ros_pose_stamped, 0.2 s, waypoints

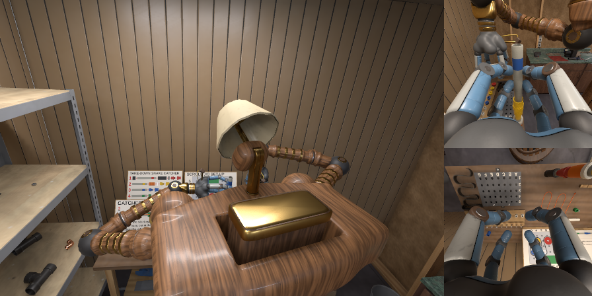R 468 -288 399, 0 0 -100, 87 50 0, 50, tips 0 -35 179, 35 0 179, 0 35 179, -34 0 179. L 413 -84 492, -27 -96 0, -68 19 71, 30, tips 0 25 178, 26 0 178, 0 -25 179, -25 0 179. Base. Camera -453 298 1127, 86 -33 -39, -33 -94 5
right_pose: {position: {x: 0.4681, y: -0.2884, z: 0.3991}, orientation: {x: -0.502, y: -0.865, z: -0.001, w: 0.002}}
right_gripper: {position: 0.0503}
right_thumb: {thumb_x: 0.0000, thumb_y: -0.0350, thumb_z: 0.1787}
right_index: {index_x: 0.0346, index_y: 0.0001, index_z: 0.1792}
right_middle: {middle_x: 0.0004, middle_y: 0.0349, middle_z: 0.1787}
right_ring: {ring_x: -0.0345, ring_y: 0.0000, ring_z: 0.1788}
left_pose: {position: {x: 0.4130, y: -0.0837, z: 0.4923}, orientation: {x: 0.609, y: -0.357, z: 0.179, w: 0.685}}
left_gripper: {position: 0.0303}
left_thumb: {thumb_x: 0.0000, thumb_y: 0.0246, thumb_z: 0.1784}
left_index: {index_x: 0.0257, index_y: -0.0004, index_z: 0.1784}
left_middle: {middle_x: 0.0000, middle_y: -0.0253, middle_z: 0.1787}
left_ring: {ring_x: -0.0253, ring_y: 0.0002, ring_z: 0.1791}
base: {forward: 0.0000, left: 0.0000, turn_left: 0.000}

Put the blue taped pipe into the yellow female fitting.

right_pose: {position: {x: 0.4677, y: -0.2887, z: 0.3991}, orientation: {x: -0.502, y: -0.865, z: -0.001, w: 0.002}}
right_gripper: {position: 0.0507}
right_thumb: {thumb_x: 0.0000, thumb_y: -0.0348, thumb_z: 0.1786}
right_index: {index_x: 0.0351, index_y: -0.0007, index_z: 0.1792}
right_middle: {middle_x: 0.0007, middle_y: 0.0353, middle_z: 0.1788}
right_ring: {ring_x: -0.0339, ring_y: 0.0007, ring_z: 0.1792}
left_pose: {position: {x: 0.4132, y: -0.0841, z: 0.4876}, orientation: {x: 0.610, y: -0.358, z: 0.179, w: 0.684}}
left_gripper: {position: 0.0153}
left_thumb: {thumb_x: 0.0010, thumb_y: 0.0187, thumb_z: 0.1755}
left_index: {index_x: 0.0167, index_y: 0.0045, index_z: 0.1744}
left_middle: {middle_x: -0.0045, middle_y: -0.0172, middle_z: 0.1748}
left_ring: {ring_x: -0.0168, ring_y: -0.0033, ring_z: 0.1757}
base: {forward: -0.0001, left: -0.0003, turn_left: 0.001}
